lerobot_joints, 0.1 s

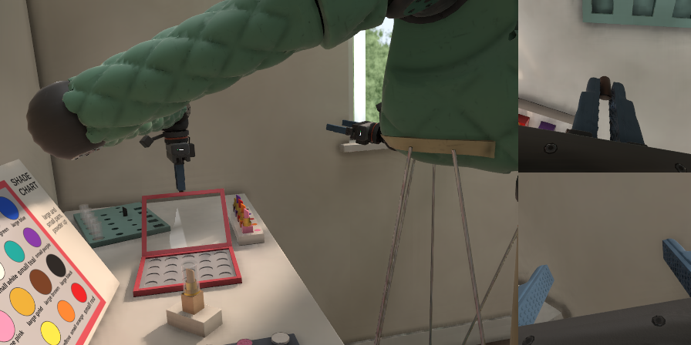R joints -25 88 -31 136 -72 -74 129, 510 -449 1004, 99 -2 17, -2 -100 1, 110. L joints 64 36 -79 103 68 -90 120, 735 88 893, 0 0 -100, 82 -57 0, 11. Torso joints 766. Base. Camera -110 883 1155, 57 -79 -20, -82 -58 -5
{"right_j1.pos": -24.7, "right_j2.pos": 88.2, "right_j3.pos": -31.0, "right_j4.pos": 136.1, "right_j5.pos": -72.2, "right_j6.pos": -73.6, "right_j7.pos": 128.8, "right_grip.pos": 100, "left_j1.pos": 63.7, "left_j2.pos": 35.8, "left_j3.pos": -78.9, "left_j4.pos": 102.9, "left_j5.pos": 68.1, "left_j6.pos": -89.9, "left_j7.pos": 120.5, "left_grip.pos": 10, "t1.pos": 766.4, "forward.pos": 0.0, "left.pos": 0.0, "turn_left.pos": 0.0}

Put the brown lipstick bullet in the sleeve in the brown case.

{"right_j1.pos": -24.7, "right_j2.pos": 88.2, "right_j3.pos": -31.0, "right_j4.pos": 136.1, "right_j5.pos": -72.2, "right_j6.pos": -73.6, "right_j7.pos": 128.8, "right_grip.pos": 100, "left_j1.pos": 63.4, "left_j2.pos": 33.9, "left_j3.pos": -79.4, "left_j4.pos": 106.8, "left_j5.pos": 67.4, "left_j6.pos": -91.7, "left_j7.pos": 122.6, "left_grip.pos": 8, "t1.pos": 766.4, "forward.pos": 0.0, "left.pos": -0.1, "turn_left.pos": 0.0}
